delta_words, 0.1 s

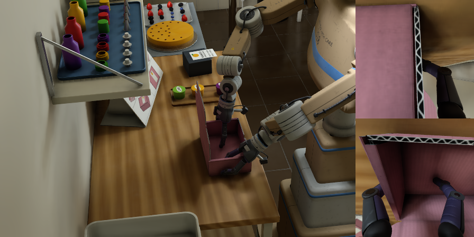R 89 1219 1547, -19 98 -3, 11 -1 -99, 80, tips 0 -48 146, 0 49 146. L 92 1216 1354, -76 64 -9, 11 0 -99, 4, tips 0 11 145, 0 -10 144. Base. Camera 1237, -3 59 81, 100 6 0

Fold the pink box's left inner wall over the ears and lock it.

R right 1 down 8 away 4 tipaway 2 close 15t500500500i500494502 L right 1 down 11 near 2 tipnear 1 tipleft 1 close 4t500495498i500510497 B500500500
